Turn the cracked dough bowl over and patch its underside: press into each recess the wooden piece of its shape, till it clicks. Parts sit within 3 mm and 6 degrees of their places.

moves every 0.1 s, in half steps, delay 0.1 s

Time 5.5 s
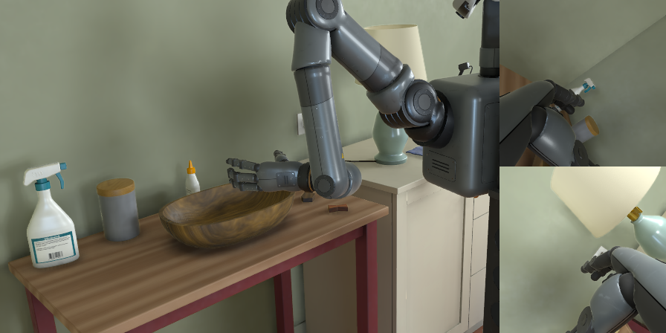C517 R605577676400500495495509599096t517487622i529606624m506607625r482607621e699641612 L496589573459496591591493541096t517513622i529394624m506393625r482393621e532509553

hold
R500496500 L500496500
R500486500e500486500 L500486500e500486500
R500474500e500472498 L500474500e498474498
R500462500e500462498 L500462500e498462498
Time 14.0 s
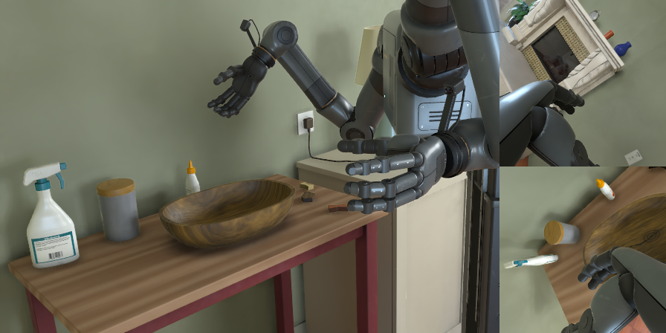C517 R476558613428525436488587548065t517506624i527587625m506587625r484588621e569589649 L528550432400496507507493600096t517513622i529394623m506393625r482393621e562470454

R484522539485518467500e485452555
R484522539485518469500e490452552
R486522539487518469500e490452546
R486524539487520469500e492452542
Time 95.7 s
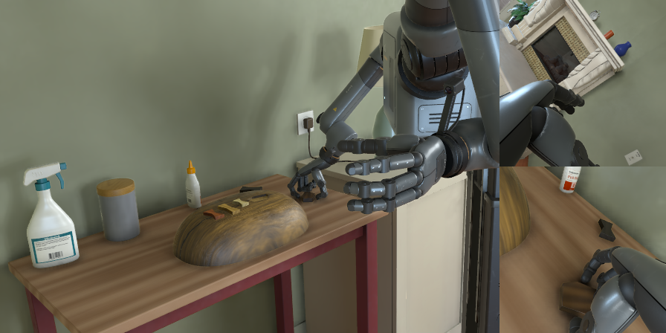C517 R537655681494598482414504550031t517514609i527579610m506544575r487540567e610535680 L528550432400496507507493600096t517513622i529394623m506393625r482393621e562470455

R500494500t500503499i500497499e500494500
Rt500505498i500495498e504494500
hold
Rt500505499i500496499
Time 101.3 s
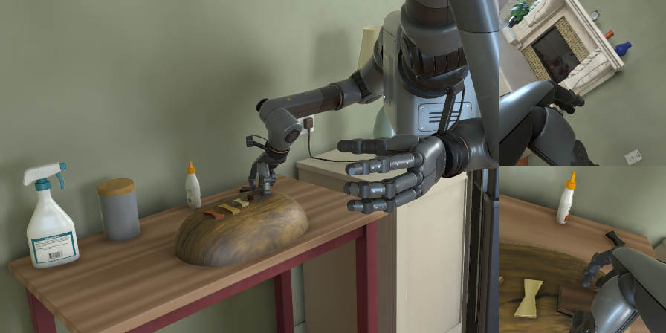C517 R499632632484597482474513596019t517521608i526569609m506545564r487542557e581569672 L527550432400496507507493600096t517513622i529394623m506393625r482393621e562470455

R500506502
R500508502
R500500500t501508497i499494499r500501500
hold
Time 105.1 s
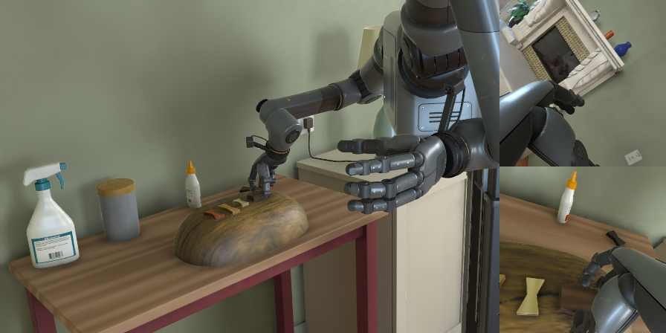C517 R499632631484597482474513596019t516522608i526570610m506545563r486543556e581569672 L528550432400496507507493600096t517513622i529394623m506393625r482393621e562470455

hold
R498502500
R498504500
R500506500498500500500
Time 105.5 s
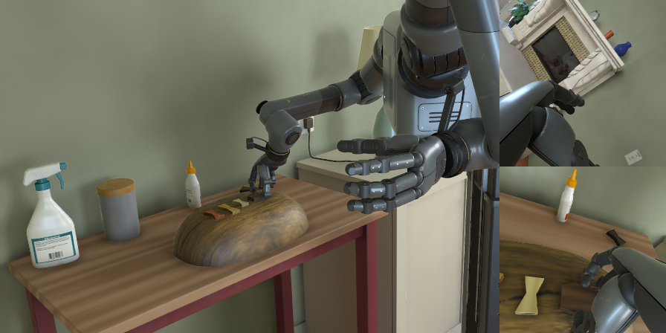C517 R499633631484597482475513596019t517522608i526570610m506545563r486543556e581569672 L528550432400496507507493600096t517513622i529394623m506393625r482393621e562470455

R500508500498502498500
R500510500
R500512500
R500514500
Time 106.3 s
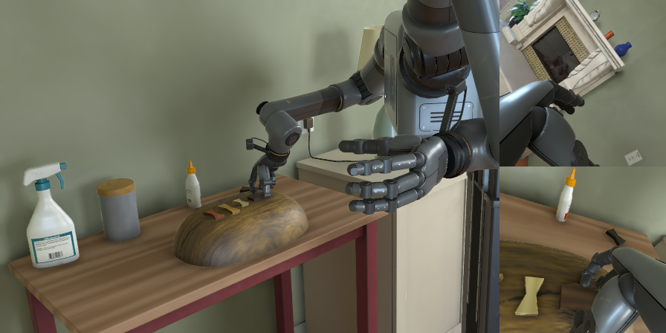C517 R499633631483597483476512596019t516522607i526570609m506545563r486543556e580570672 L528550432400496507507493600096t517513622i529394623m506393625r482393621e562470455

R502522502506500500500
R502522502
R502522502502498500500
hold
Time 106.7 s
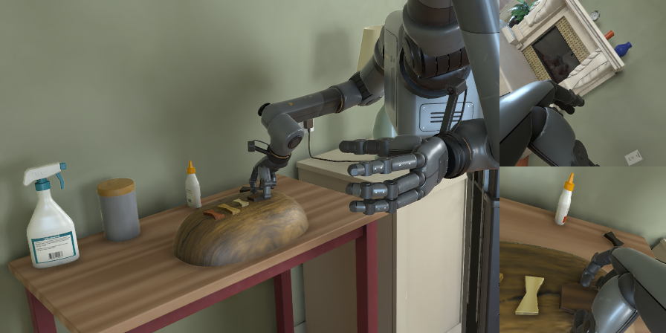C517 R499634631481597486476509597019t516522607i526570609m506545563r486543556e580570671 L528550432400496507507493600096t517513622i529394623m506393625r482393621e562470455

R496502502500500498500
hold
hold
hold
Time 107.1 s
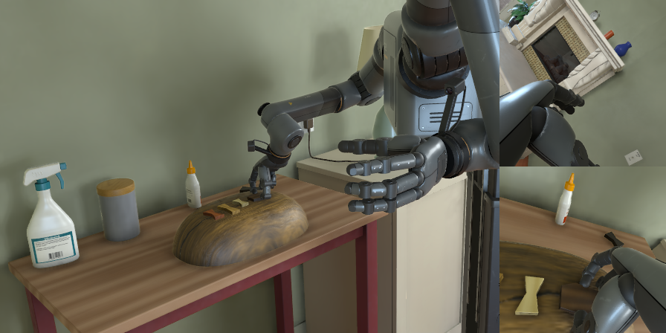C517 R499633631482597486475509596019t516522607i526570610m506545563r486543556e580570672 L527550432400496507507493600096t517513622i529394623m506393625r482393621e562470455

R500504502
R500500500500500500500
hold
hold
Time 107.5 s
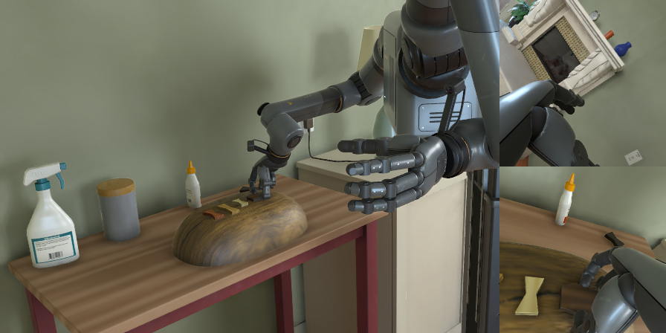C517 R499633631482597486475510596018t516523607i526570610m506545563r486543556e580570672 L527550432400496507507493600096t517513622i529394623m506393625r482393621e562470455

hold
Rt502514496i499485493
Rt501505499i500495498
Rt500499500i500501500
Rt500498500
Rt500497500i500502500
Rt500497500i500503500
Ri500504500
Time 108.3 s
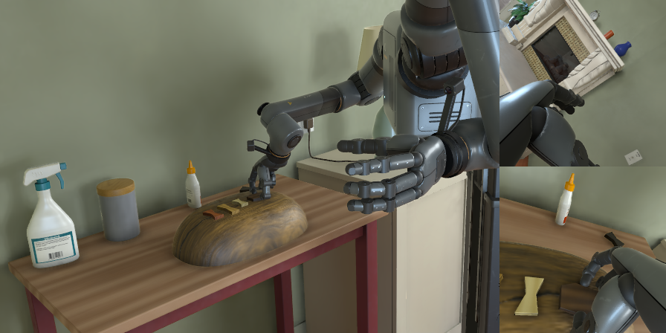C517 R499633631482597486475509596022t516520607i526572610m506545563r486543556e580570672 L527550432400496507507493600096t517513622i529394623m506393625r482393621e562470455

hold
Ri500503500
hold
R500498500
R500488500i500501501e492486508
R502476502500502502500t500497500i500504500m500499502r500499502e487470515
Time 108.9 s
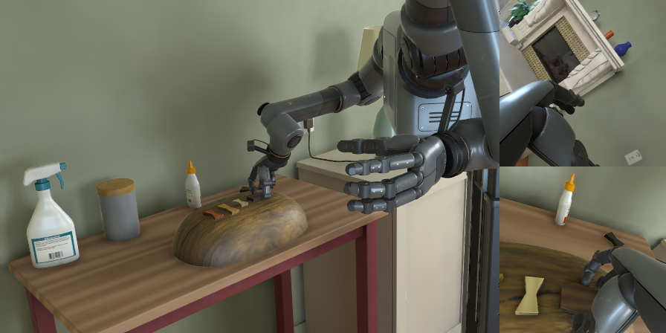C517 R499633631482597486475509596025t516519607i527575610m506545563r486543556e580570672 L527550432400496507507493600096t517513622i529394623m506393625r482393621e562470455

R508464506502506510500t500491506i500508505m500500506r500498506
R516456509503510518500t501487513i501512513m500498507r500497507
R522452511503514524500t500488514i500508513m500499507r500498506e519466519
R526452511503516528500t501493509m500500505r500499504e515454521
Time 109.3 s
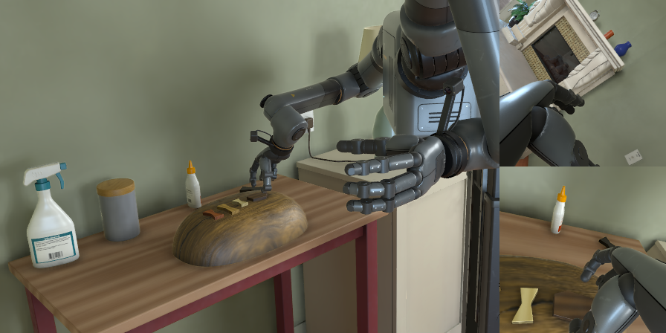C517 R500625633472595489480506598041t516508617i527587620m506543570r487540563e581561676 L527550432400496507507493600096t517513622i529394623m506393625r482393621e562470455

R526454511505516528500i500502503m500501504r500500503e509452520
R526456511505516528500e507456516
R522460509505514526500t500499500e507466512
R518466509503512522500t500498500e500464510
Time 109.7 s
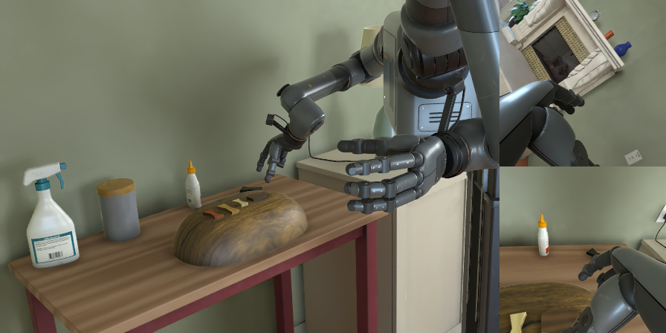C517 R505614635451587496491499600047t517504624i528591625m506544575r487540566e583552680 L527550432400496507507493600096t517513622i529394623m506393625r482393621e562470455

R514476507501510516500e490466508
R508482504502508510500e484470507
R504492502502504506500e486484501
Re496494502
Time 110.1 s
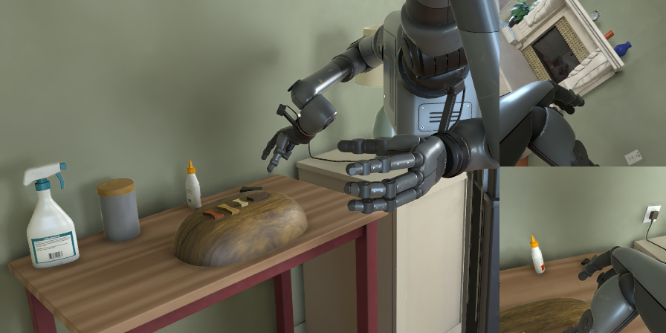C517 R507609636441581501498497600049t517502624i528591625m506544575r487540566e581546681 L528550432400496507507493600096t517513622i529394623m506393625r482393621e562470455

hold
hold
hold
hold
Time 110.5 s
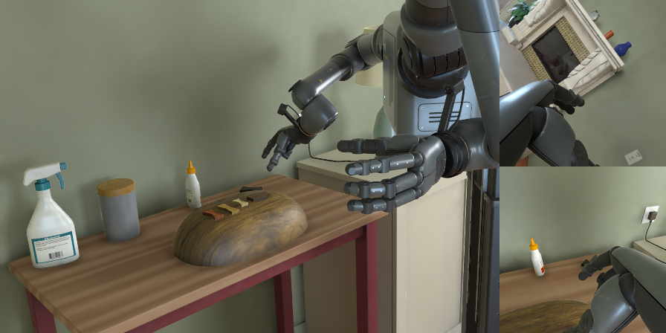C517 R507609637441581501498497600049t517502624i528591625m506544575r487540566e581546681 L528550432400496507507493600096t517513622i529394623m506393625r482393621e562470455

hold
hold
hold
hold
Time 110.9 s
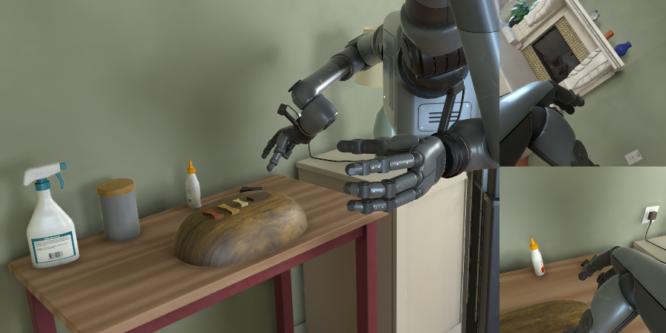C517 R507609637441581501498497600049t517502624i528591625m506544575r487540566e581546681 L527550432400496507507493600096t517513622i529394623m506393625r482393621e562470455

hold
hold
hold
hold
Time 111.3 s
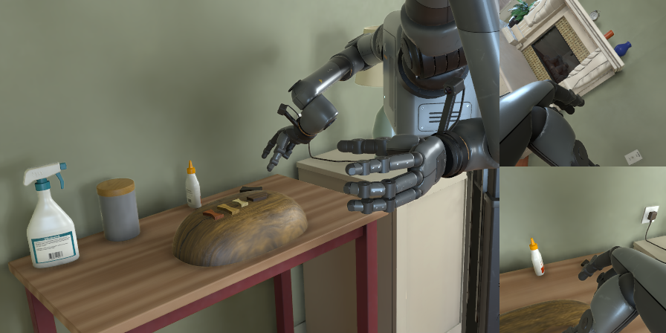C517 R507609637441581501498497600049t517502624i528591625m506544575r487540566e581546681 L527550432400496507507493600096t517513622i529394623m506393625r482393621e562470455

done
